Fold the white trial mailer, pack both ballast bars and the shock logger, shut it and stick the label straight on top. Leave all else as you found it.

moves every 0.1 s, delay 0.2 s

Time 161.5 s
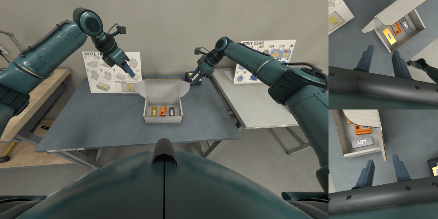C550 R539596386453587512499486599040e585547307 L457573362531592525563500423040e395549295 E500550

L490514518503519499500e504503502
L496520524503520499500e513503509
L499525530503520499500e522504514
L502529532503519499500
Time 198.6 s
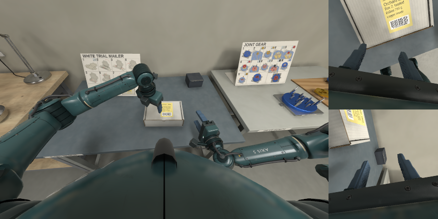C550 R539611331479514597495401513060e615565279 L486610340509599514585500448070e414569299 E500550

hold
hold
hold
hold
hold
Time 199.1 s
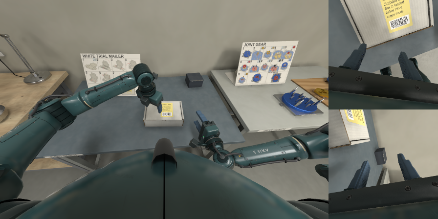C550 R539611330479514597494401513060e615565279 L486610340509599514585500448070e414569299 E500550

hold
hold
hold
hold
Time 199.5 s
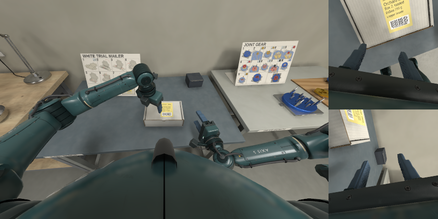C550 R539611330479514597494401513060e615565279 L486610340509599514585500448070e414569299 E500550

hold
hold
hold
hold
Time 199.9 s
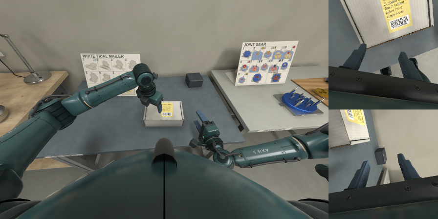C550 R539611330479514597494401513060e615565279 L486610340509599514585500448070e414569299 E500550

done
